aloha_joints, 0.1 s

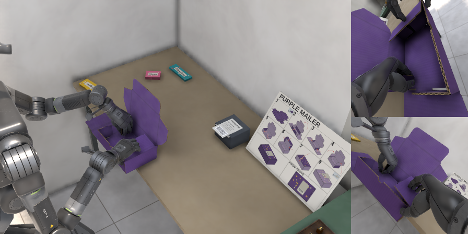R joints 1 14 -13 127 24 -61 -3, 426 -101 862, 34 25 -91, 82 39 42, 65, tips 15 5 124, 21 84 125, 4 85 125, -12 82 122, -27 84 109. L joints 33 20 -34 95 42 -73 -32, 498 81 798, 16 10 -98, -44 90 2, 0, tips 15 -37 124, 21 -50 124, 5 -50 124, -12 -48 121, -27 -50 109. Torso joints 290. Base. Camera -50 -1238 2166, 40 63 -67, 84 -54 0
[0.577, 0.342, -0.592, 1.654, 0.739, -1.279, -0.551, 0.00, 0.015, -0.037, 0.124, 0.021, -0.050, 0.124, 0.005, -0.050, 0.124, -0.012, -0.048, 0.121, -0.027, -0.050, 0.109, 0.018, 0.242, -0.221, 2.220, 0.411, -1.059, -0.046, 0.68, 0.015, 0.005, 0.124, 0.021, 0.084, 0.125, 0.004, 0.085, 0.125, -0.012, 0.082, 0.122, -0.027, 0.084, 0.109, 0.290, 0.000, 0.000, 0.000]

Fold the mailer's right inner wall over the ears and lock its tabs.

[0.560, 0.340, -0.606, 1.614, 0.736, -1.257, -0.574, 0.01, 0.017, -0.055, 0.118, 0.020, -0.044, 0.122, 0.005, -0.049, 0.124, -0.012, -0.048, 0.120, -0.027, -0.051, 0.109, 0.200, 0.281, -0.288, 2.148, 0.480, -1.334, -0.048, 0.49, 0.015, 0.013, 0.124, 0.021, 0.080, 0.125, 0.004, 0.083, 0.125, -0.012, 0.080, 0.122, -0.027, 0.081, 0.109, 0.289, 0.000, 0.000, 0.000]
